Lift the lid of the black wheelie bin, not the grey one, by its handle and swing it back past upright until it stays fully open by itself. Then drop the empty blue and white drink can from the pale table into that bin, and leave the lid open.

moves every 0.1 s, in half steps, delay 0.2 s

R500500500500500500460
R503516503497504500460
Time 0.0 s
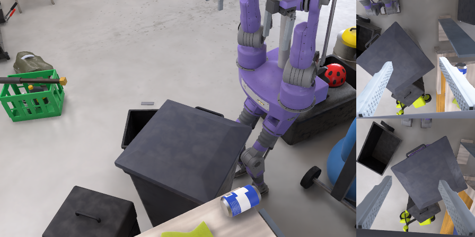C544 R520641541500600500543500410080e559639603 L561641474500600500543500410080e604637536

R504540507496510501460
R506566513493516501500
R508584517490522501460
R509596519489524499469
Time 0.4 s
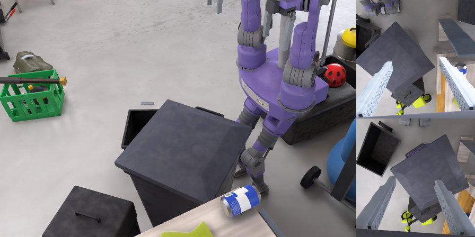C544 R521649543499600497537498407052e566637616 L561641474500600500543500410080e604637536

R509602519487526501500
R509604519487526501500
R509604516487526501500
R508602515489526499500
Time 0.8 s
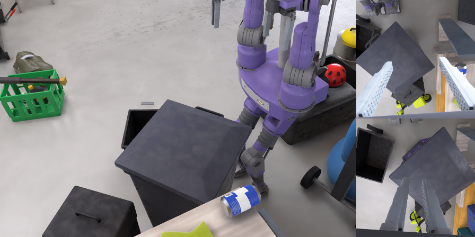C544 R523671547498599488519489402021e578638635 L561641474500600500543500410080e604637536

R505602514489526499500
R504604513489526499500
R505604512489526502500
R504604510489526502500
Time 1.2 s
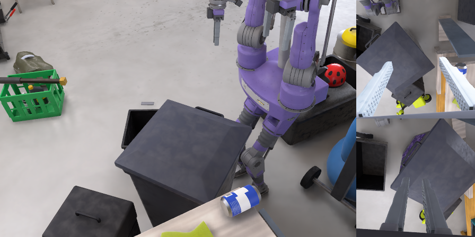C544 R524693550495598480500480402021e587641645 L561641474500600500543500410080e604637536

R502604509487526501500
R500604506489526499500
R500606503489526499500
R497606500489526499500
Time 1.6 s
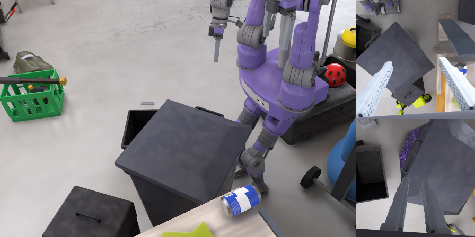C544 R524716551490596473482472406021e593644651 L561641474500600500543500410080e604637536

R495604497487524501500
R493604493489524502500
R491604490490526501500
R489600485492522500500
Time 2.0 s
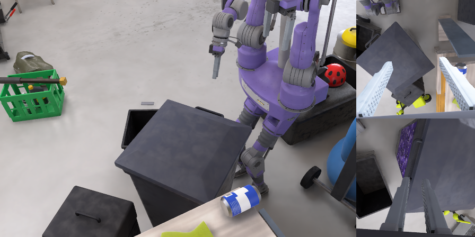C544 R523739551484593467465464414021e592643648 L561641474500600500543500410080e604637536

R487594482493514501500
R488580481497508500500
R490564482
R494542487500500500500
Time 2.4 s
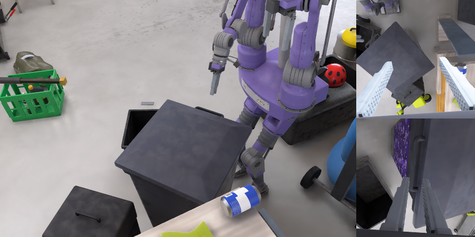C544 R521758547480591465455459420021e577637630 L561641474500600500543500410080e604637536

hold
hold
R501500501
hold
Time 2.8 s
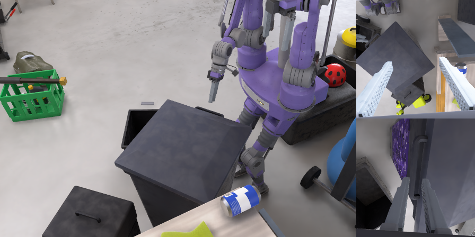C544 R520764545479591465455459421021e571636622 L561641474500600500543500410080e604637536

R497508497
R493532490
R488556481500500497500
R487558479
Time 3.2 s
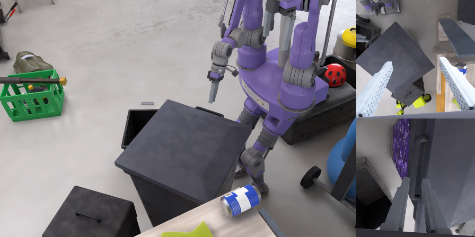C544 R520767545479591465455459421021e567637617 L561641474500600500543500410080e604637536

R490546482501500499497
R495530491
R499518496
R499508499
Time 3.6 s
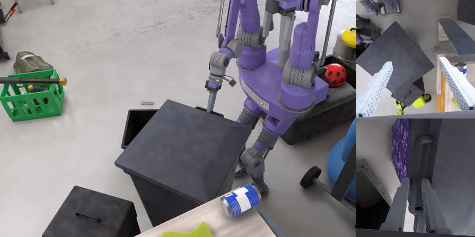C544 R517777541480592465455460420018e555641602 L561642473500600500543500410080e604637536

R499504499500500500491
R499504499
hold
hold
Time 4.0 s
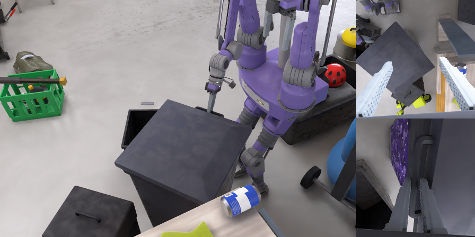C544 R517777540480591464455459420014e554641600 L561641474500600500543500410080e604637536

R501506501501502499494
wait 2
R500486500497500500500
R499466499496500501500
R496442496491502502500
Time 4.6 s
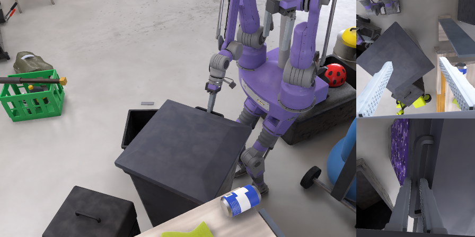C544 R517777540480591464456459420014e555641601 L561642473500600500543500410080e604637536

R496426493488502505500
R492412488484502506500
R490402482483502508500
R487396477483500508500
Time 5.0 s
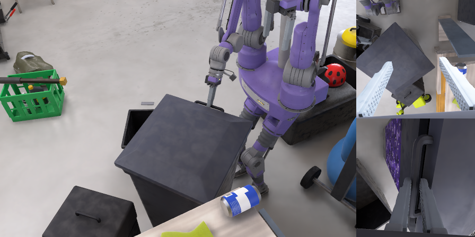C544 R517762539478588458457453423014e568637619 L561641474500600500543500410080e604637536

R483392472481500509500
R479392465480502507500
R475392460480502507500
R474394456480500507500
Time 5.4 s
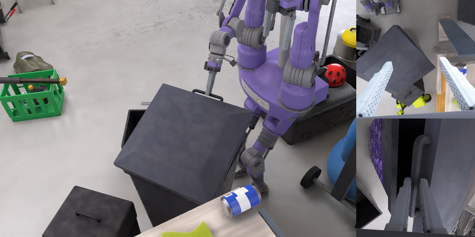C544 R514740535475582448460442428014e583638637 L561641474500600500543500410080e604637536

R470398452478500509500
R469400447481500509504
R466402444481500509515
R465406440481500509505
